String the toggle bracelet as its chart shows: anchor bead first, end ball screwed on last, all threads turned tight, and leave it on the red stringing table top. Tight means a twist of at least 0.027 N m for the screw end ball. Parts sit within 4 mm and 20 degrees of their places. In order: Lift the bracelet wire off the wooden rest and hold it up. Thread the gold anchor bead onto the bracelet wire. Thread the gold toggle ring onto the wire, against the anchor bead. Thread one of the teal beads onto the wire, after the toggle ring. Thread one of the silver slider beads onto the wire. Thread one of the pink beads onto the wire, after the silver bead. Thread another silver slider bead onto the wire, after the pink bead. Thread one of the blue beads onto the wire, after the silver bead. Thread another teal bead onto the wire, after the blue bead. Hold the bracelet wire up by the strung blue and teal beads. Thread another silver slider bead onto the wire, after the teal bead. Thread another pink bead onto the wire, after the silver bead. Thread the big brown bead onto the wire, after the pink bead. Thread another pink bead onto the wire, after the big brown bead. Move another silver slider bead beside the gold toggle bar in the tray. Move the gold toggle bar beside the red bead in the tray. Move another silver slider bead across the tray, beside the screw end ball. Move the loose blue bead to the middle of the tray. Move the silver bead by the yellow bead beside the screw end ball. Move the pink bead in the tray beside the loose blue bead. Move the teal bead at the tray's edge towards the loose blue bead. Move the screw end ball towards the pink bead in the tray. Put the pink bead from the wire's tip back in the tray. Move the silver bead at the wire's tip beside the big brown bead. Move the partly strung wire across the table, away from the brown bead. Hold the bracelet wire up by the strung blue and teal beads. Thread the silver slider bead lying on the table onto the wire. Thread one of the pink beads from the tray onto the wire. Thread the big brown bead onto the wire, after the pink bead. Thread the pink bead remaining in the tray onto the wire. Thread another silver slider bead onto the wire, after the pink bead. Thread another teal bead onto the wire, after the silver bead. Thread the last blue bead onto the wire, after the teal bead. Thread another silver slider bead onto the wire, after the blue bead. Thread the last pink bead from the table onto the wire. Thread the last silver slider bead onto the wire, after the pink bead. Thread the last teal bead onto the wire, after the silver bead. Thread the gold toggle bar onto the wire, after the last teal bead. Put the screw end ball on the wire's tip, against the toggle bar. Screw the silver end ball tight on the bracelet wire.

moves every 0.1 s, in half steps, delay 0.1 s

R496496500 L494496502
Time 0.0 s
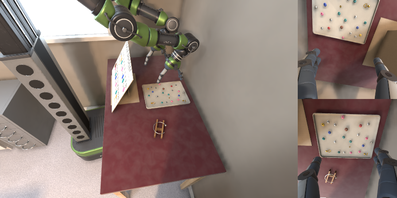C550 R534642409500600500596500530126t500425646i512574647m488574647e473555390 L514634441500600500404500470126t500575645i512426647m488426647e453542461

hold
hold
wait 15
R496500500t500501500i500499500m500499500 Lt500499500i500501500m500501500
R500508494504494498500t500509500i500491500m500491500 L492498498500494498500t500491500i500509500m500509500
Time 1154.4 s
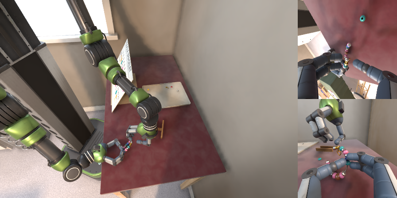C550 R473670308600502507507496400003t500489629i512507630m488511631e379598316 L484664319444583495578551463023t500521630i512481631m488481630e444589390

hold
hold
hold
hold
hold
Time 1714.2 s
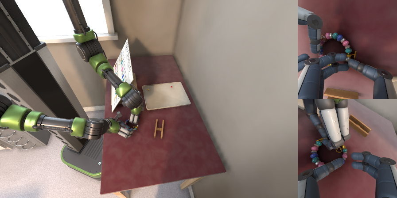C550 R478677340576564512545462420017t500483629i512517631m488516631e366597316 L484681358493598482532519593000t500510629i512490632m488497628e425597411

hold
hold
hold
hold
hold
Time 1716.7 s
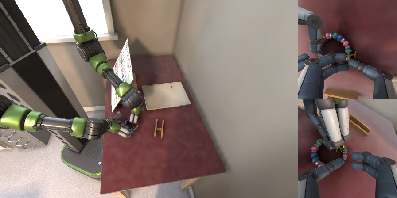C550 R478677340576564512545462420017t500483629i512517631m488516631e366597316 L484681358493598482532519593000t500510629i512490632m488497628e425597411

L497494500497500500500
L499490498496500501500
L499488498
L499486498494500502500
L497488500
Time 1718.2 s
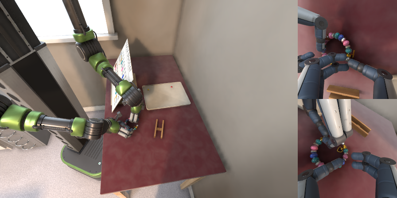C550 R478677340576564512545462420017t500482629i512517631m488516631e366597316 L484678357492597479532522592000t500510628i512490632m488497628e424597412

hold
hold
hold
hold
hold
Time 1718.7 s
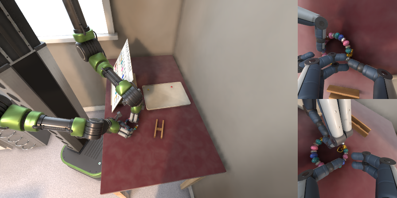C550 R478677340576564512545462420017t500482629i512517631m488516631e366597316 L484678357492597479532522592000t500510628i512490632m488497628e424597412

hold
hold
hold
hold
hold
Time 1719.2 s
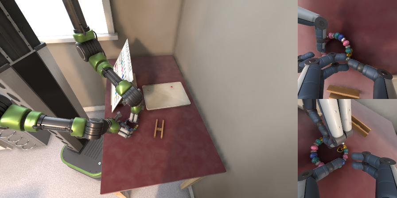C550 R478677340576564512545462420017t500482629i512517631m488516631e366597316 L484678357492597479532522592000t500510628i512490632m488497628e424597412

hold
hold
hold
hold
hold
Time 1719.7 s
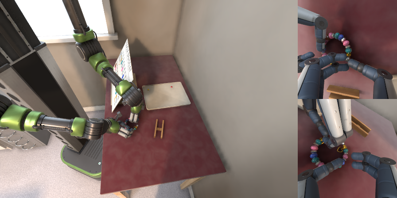C550 R478677340576564512545462420017t500482629i512517631m488516631e366597316 L484678357492597479532522592000t500510628i512490632m488497628e424597412

hold
hold
hold
hold
hold
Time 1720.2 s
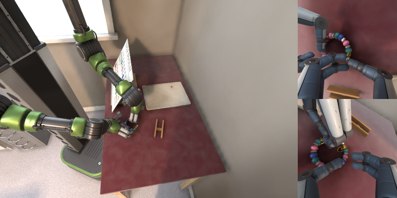C550 R478677340576564512545462420017t500482629i512517631m488516631e366597316 L484678357492597479532522592000t500510628i512490632m488497628e424597412

hold
hold
hold
hold
hold
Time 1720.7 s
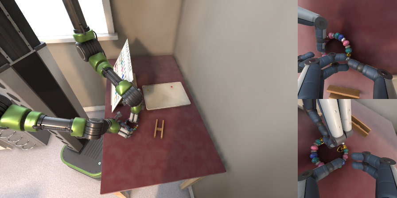C550 R478677340576564512545462420017t500482629i512517631m488516631e366597316 L484678357492597479532522592000t500510628i512490632m488497628e424597412

hold
hold
hold
hold
hold
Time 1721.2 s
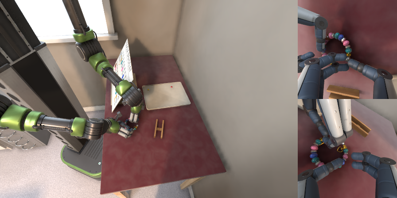C550 R478677340576564512545462420017t500482629i512517631m488516631e366597316 L484678357492597479532522592000t500510628i512490632m488497628e424597412

hold
hold
hold
hold
hold
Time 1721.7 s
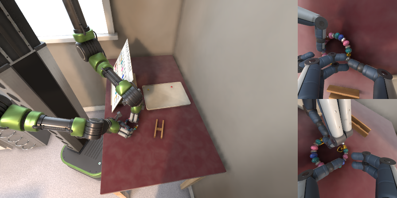C550 R478677340576564512545462420017t500482629i512517631m488516631e366597316 L484678357492597479532522592000t500510628i512490632m488497628e424597412

hold
hold
hold
hold
hold
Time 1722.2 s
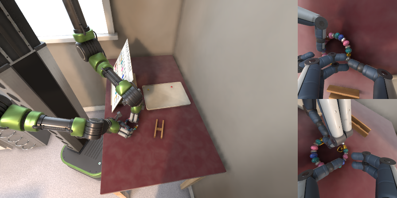C550 R478677340576564512545462420017t500482629i512517631m488516631e366597316 L484678357492597479532522592000t500510628i512490632m488497628e424597412

hold
hold
hold
hold
hold
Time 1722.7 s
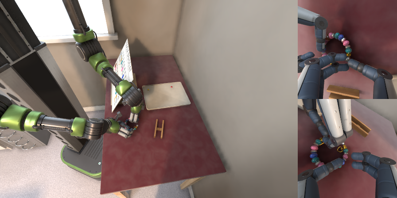C550 R478677340576564512545462420017t500482629i512517631m488516631e366597316 L484678357492597479532522592000t500510628i512490632m488497628e424597412

hold
hold
hold
hold
hold
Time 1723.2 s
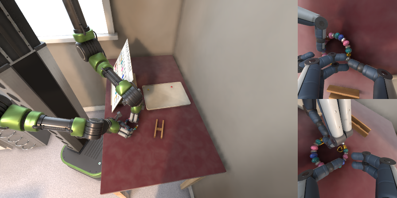C550 R478677340576564512545462420017t500482629i512517631m488516631e366597316 L484678357492597479532522592000t500510628i512490632m488497628e424597412

hold
hold
hold
hold
hold
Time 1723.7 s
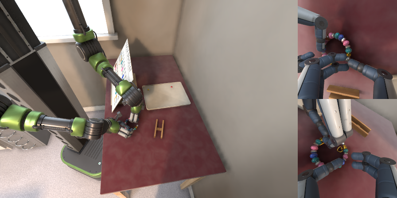C550 R478677340576564512545462420017t500482629i512517631m488516631e366597316 L484678357492597479532522592000t500510628i512490632m488497628e424597412

hold
hold
hold
hold
hold
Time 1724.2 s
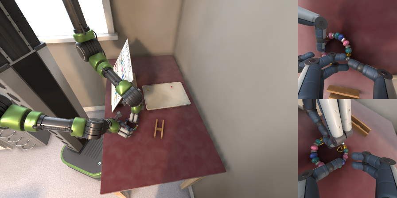C550 R478677340576564512545462420017t500482629i512517631m488516631e366597316 L484678357492597479532522592000t500510628i512490632m488497628e424597412

hold
hold
hold
hold
hold
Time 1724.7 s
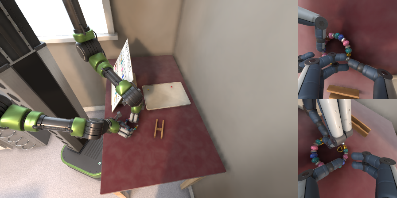C550 R478677340576564512545462420017t500482629i512517631m488516631e366597316 L484678357492597479532522592000t500510628i512490632m488497628e424597412

hold
hold
hold
hold
hold
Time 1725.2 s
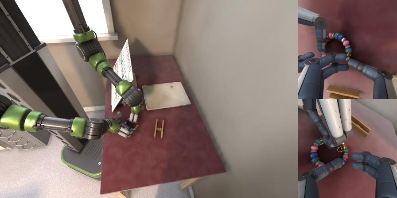C550 R478677340576564512545462420017t500482629i512517631m488516631e366597316 L484678357492597479532522592000t500510628i512490632m488497628e424597412

hold
R498496501
R497492497
R496488488
R492484478501500502500
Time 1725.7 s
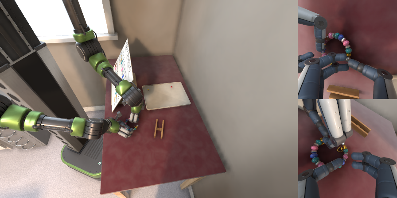C550 R477677340576564512546462420018t500482629i512517631m488516631e366597316 L484678357492597479532522592000t500510628i512490632m488497628e424597412

R489480470505504506500
R485476466508510514500
R477468455513516523500
R471456441517520530500
R462444428519520533500 L500496500
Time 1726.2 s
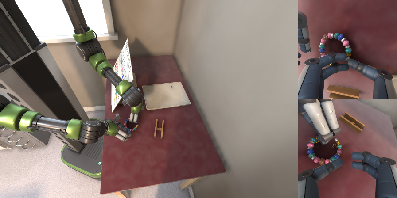C550 R475672333571569512544469416018t500482629i512517631m488516631e363597317 L484678357492597479532522592000t500510628i512490632m488497628e424597412

R459436420520522535500 L500494497
R455434415520522535500 L501490494498500501500
R456436417520524535500 L501488489497500503500
R460440424520524535500 L503486482494500505500
R467448437519522533500 L506486475491500508500
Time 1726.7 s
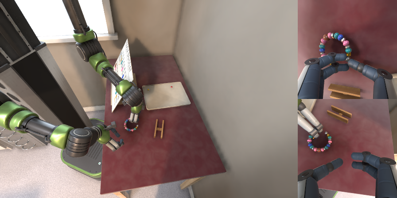C550 R467661318556582513536491407018t500482629i512517631m488516631e362596321 L484677356491597479532523592000t500510628i512490632m488497628e425597411

R478462456517518530500 L507488471489500509500
R487474474512514524500 L508490468488500510500
R493486488508510517500 L509490467486500511500
L508492468486498511500
L507494474486498511500
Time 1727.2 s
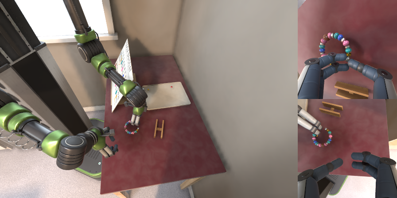C550 R463655311543589516526505404018t500482629i512517631m488516631e366597322 L486675350485595471530532590000t500510628i512490632m488497628e428596409

L505496478489500509500
L503498488492500506500
hold
hold
hold
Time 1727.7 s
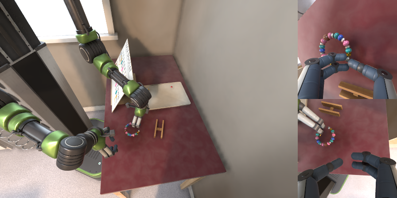C550 R463655311542589516525506403018t500482629i512517631m488516631e367597322 L487675347481592466528538588000t500510628i512490632m488497628e431596407

hold
hold
hold
hold
hold
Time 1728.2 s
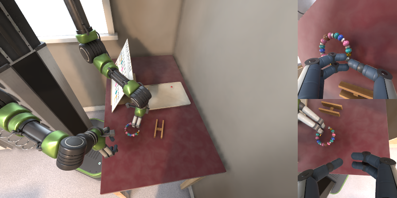C550 R463655311542589516525506403018t500482629i512517631m488516631e367597322 L487675346481592466527539588000t500510628i512490632m488497628e431596407

hold
hold
hold
hold
hold
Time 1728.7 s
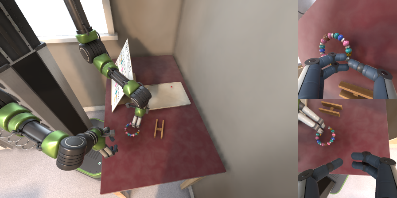C550 R463655311542589516525506403018t500482629i512517631m488516631e367597322 L487675346481592466527538588000t500510628i512490632m488497628e431596407

hold
hold
hold
hold
hold
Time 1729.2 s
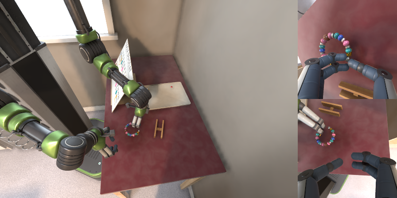C550 R463655311542589516525506403018t500482629i512517631m488516631e367597322 L487675346481592466527538588000t500510628i512490632m488497628e431596407

hold
hold
hold
hold
hold
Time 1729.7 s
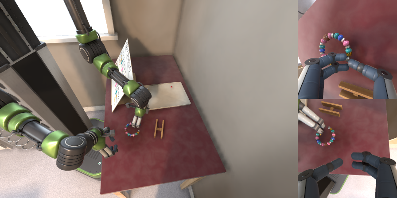C550 R463655311542589516525506403018t500482629i512517631m488516631e367597322 L487675346481592466527538588000t500510628i512490632m488497628e431596407

hold
hold
hold
hold
hold
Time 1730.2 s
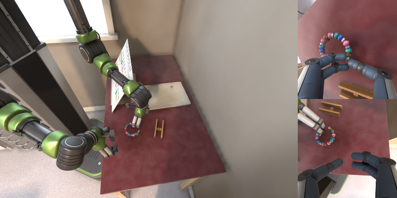C550 R463655311542589516525506403018t500482629i512517631m488516631e367597322 L487675346481592466527538588000t500510628i512490632m488497628e431596407

hold
hold
hold
hold
hold
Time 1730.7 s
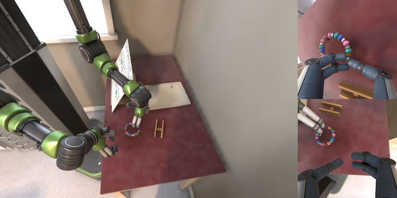C550 R463655311542589516525506403018t500482629i512517631m488516631e367597322 L487675346481592466527538588000t500510628i512490632m488497628e431596407

hold
hold
hold
hold
hold
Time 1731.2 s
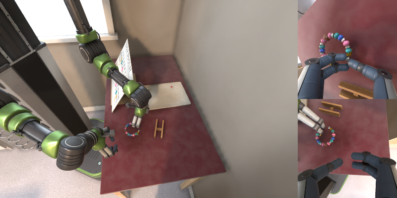C550 R463655311542589516525506403018t500482629i512517631m488516631e367597322 L487675346481592466527538588000t500510628i512490632m488497628e431596407

hold
hold
hold
hold
hold
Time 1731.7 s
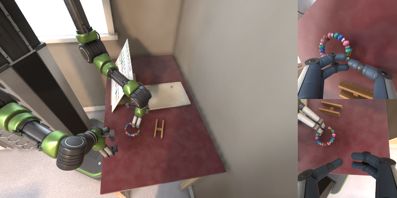C550 R463655311542589516525506403018t500482629i512517631m488516631e367597322 L487675346481592466527538588000t500510628i512490632m488497628e431596407

hold
hold
hold
hold
hold
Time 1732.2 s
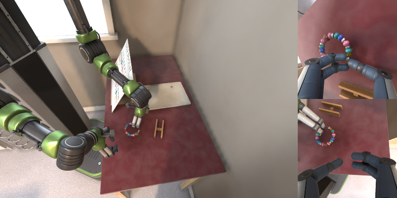C550 R463655311542589516525506403018t500482629i512517631m488516631e367597322 L487675346481592466527538588000t500510628i512490632m488497628e431596407

hold
hold
hold
hold
hold
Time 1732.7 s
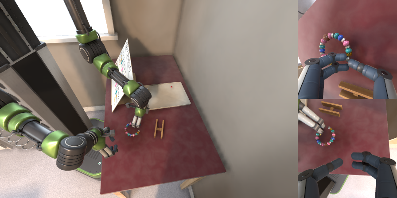C550 R463655311542589516525506403018t500482629i512517631m488516631e367597322 L487675346481592466527538588000t500510628i512490632m488497628e431596407

hold
hold
hold
hold
hold
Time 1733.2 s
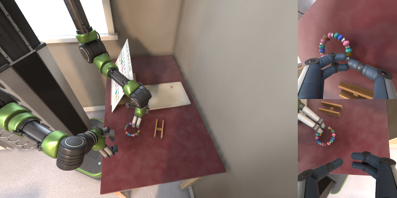C550 R463655311542589516525506403018t500482629i512517631m488516631e367597322 L487675346481592466527538588000t500510628i512490632m488497628e431596407

hold
hold
L497500500502500499500
L494504502
L490506503503500497500
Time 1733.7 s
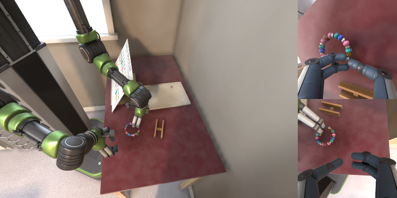C550 R463655311542589516525506403018t500482629i512517631m488516631e367597322 L487675346481592466528538588000t500510628i512490632m488497628e431596407

L484510505504500499500
L476510509
L470508511
L467506513502500499500
L466506512
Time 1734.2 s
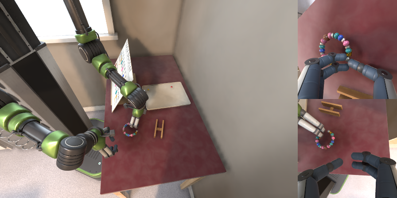C550 R463655311542589516525506403018t500482629i512517631m488516631e367597322 L483677348481593468528536589000t500510628i512490632m488497628e429596407

L466506512
L466506509
L468506505
L470506498
L473506491
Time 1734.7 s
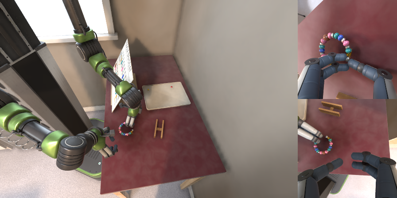C550 R463655311542589516525506403018t500482629i512517631m488516631e367597322 L477678349482593469528535589000t500510628i512490632m488497628e425597411

L475506484
L478506479
L481506477
L483506475
L486506476
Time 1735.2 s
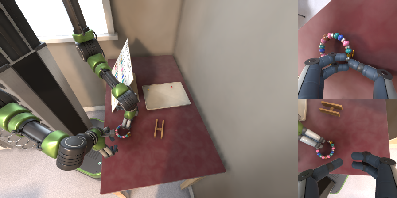C550 R463655311542589516525506403018t500482629i512517631m488516631e367597322 L473680346482593469528535589000t500510628i512490632m488497628e424597411

L488508479
L491508482
L494508489500500500500
L495506494
L496506498
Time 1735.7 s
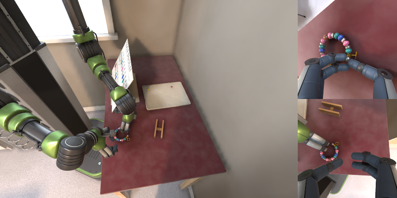C550 R463655311542589516525506403018t500482629i512517631m488516631e367597322 L471681342482593469528535589000t500510628i512490632m488497628e425597409

L497504500502500499500
L499502498502504499500
L502500499502510499500
L503500497500516500500
L503500497500518500500
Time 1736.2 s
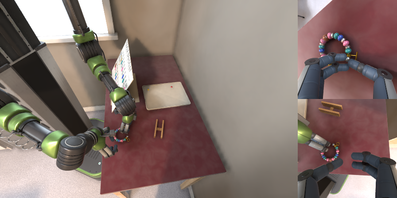C550 R463655311542589516525506403018t500482629i512517631m488516631e367597322 L471682342482594470530534589000t500510629i512490632m488497628e426597408

L503498497500516500500
L502498499500512500500
L502498499500508500500
hold
hold
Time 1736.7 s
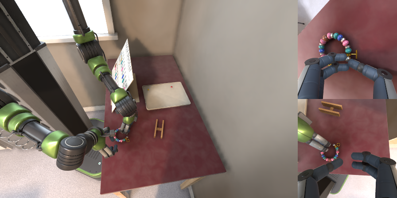C550 R463655311542589516525506403018t500482629i512517631m488516631e367597322 L472682341479594472538534586000t500510629i512490632m488497628e427596407

hold
hold
hold
hold
hold
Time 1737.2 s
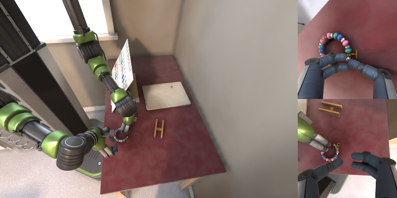C550 R463655311542589516525506403018t500482629i512517631m488516631e367597322 L472682341479594472539534586000t500510629i512490632m488497628e427596406

hold
hold
hold
hold
hold
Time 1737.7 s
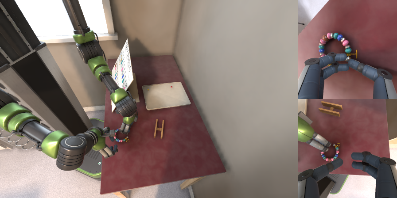C550 R463655311542589516525506403018t500482629i512517631m488516631e367597322 L472682341479594472539534586000t500510629i512490632m488497628e427596406

hold
hold
hold
hold
hold
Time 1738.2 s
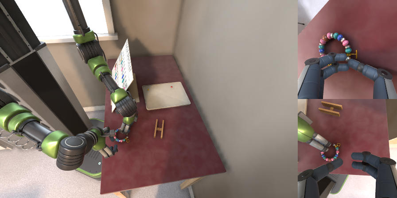C550 R463655311542589516525506403018t500482629i512517631m488516631e367597322 L472682341479594472539534586000t500510629i512490632m488497628e427596406

hold
hold
hold
hold
hold
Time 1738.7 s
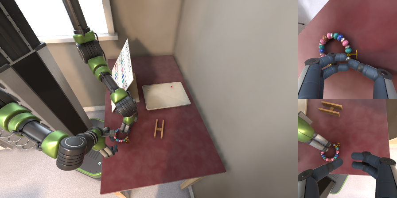C550 R463655311542589516525506403018t500482629i512517631m488516631e367597322 L472682341479594472539534586000t500510629i512490632m488497628e427596406

hold
hold
hold
hold
hold
